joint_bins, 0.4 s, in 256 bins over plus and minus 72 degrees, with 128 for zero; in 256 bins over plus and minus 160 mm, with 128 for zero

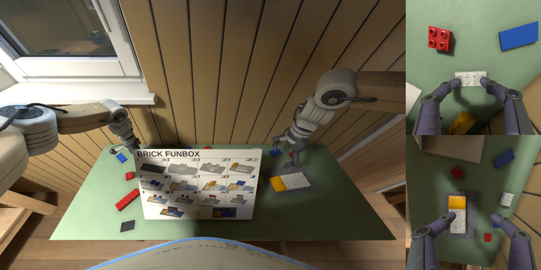R joints 105 41 -115 100 -73 8 139, 400 -318 152, 0 0 -100, 99 15 0, 66, tips 0 -42 146, 0 41 146. L joints 83 24 -115 55 -62 9 -16, 473 320 23, 0 0 -100, 78 62 0, 36, tips 0 20 146, 0 -32 147. Torso joints 555. Base. Head 0 48. Camera 98 0 622, 67 0 -75, 0 -100 0

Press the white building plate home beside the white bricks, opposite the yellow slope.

128 128 128 128 128 128 128 133 128 128 128 128 128 128 130 129 129 131 126 127 129 43 128 128 128 128 128 128 128 128 128 128 128 128
